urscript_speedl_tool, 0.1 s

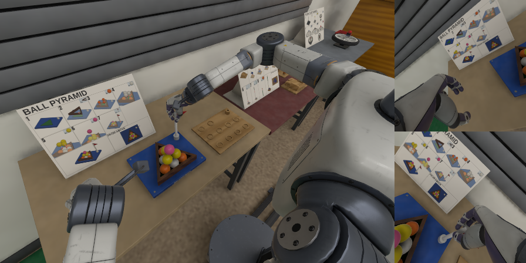R -63 546 571, -1 100 -2, -79 1 61, 3, tips 19 39 124, 21 59 125, 3 56 121, -10 40 66, -22 39 59. L -216 498 180, 0 100 0, 80 0 -60, 50, tips 15 -14 124, 23 -79 125, 6 -79 125, -10 -40 66, -21 -39 60. Base. Camera 691, 4 74 67, 100 -6 0

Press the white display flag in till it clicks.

speedl(in_tool([0.000, 0.000, 0.000, 0.00, 0.00, 0.00]), a=5) # right
rq_move(211) # right
set_thumb([-0.014, -0.107, 0.002]) # right
set_index([0.006, 0.079, 0.005]) # right
set_middle([0.003, 0.096, 0.016]) # right
set_ring([0.000, 0.000, 0.000]) # right
set_little([0.000, 0.000, 0.000]) # right
speedl(in_tool([0.000, 0.000, 0.000, 0.00, 0.00, 0.00]), a=5) # left
rq_move(122) # left
set_thumb([0.000, 0.000, 0.000]) # left
set_index([0.000, 0.000, 0.000]) # left
set_middle([0.000, 0.000, 0.000]) # left
set_ring([0.000, 0.000, 0.000]) # left
set_little([0.000, 0.000, 0.000]) # left
set_base([0.000, 0.000, 0.00])
